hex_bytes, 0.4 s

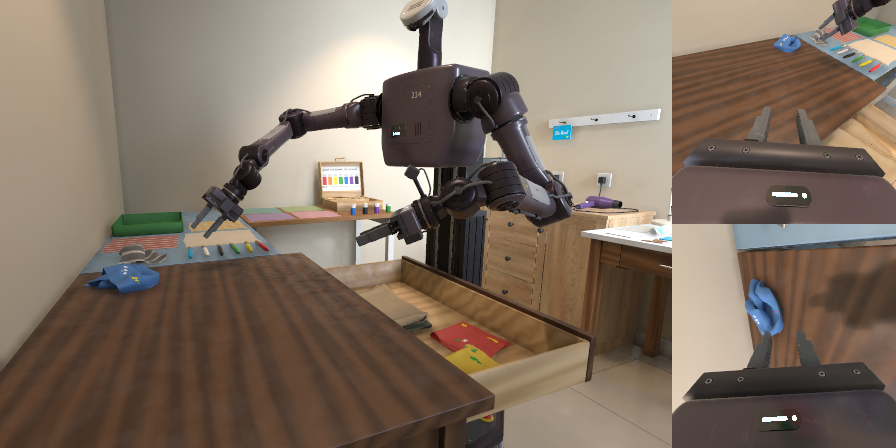R -389 203 1065, -59 72 -37, 61 69 38, 35. L 61 165 777, -88 42 23, 26 0 97, 36. Base. Camera 451, 0 17 99, 100 0 0

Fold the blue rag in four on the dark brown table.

7C776EA927F9812815B558007FE804800800800ABC800800800
